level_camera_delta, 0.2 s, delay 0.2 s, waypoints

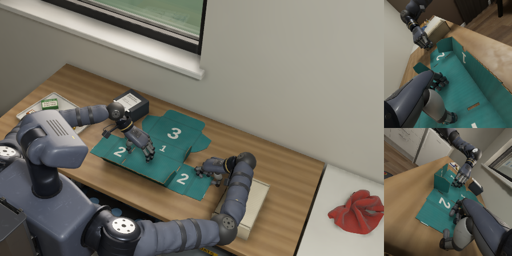R 168 1346 1081, -12 99 7, -88 -14 46, 20, tips 16 23 106, 17 72 108, 6 44 73, -9 41 64, -21 39 58. L -109 1364 1208, 2 100 2, -91 1 40, 74, tips 8 -2 124, 19 -91 125, 3 -91 125, -12 -84 122, -28 -87 110. Base. Camera 2160, 6 70 71, 100 -8 0

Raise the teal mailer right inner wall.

R500508502499500498507t500494500i499504500m500500502r500499502l501500502 L495519498499500504486t507497501i501503501m501500501r500500500l500500500 B500500500
